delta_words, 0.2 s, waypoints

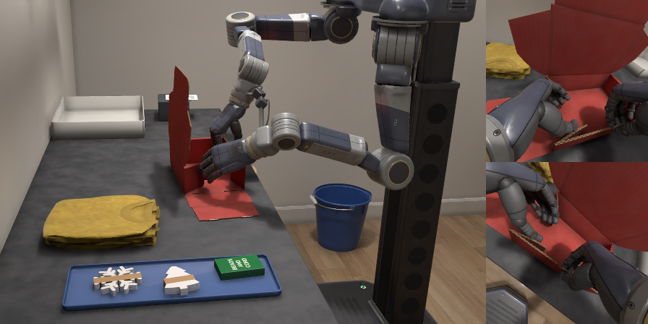R -17 520 1536, 23 97 6, -92 24 -31, 0, tips 16 40 123, 21 53 124, 4 53 124, -12 52 121, -27 52 109. L -46 518 1429, -21 69 69, 96 0 30, 45, tips 15 -18 124, 21 -78 125, 4 -78 125, -13 -79 121, -27 -81 110. Base. Camera 1355, 1 33 94, 100 -3 0

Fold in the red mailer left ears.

R right 1 down 5 away 2 tipaway 0t503528486i499484492m500495498r501497499l500500500 L right 2 up 38 near 23 tipnear 1 open 2t501502500i500500500r500500500l500500500 B500500500
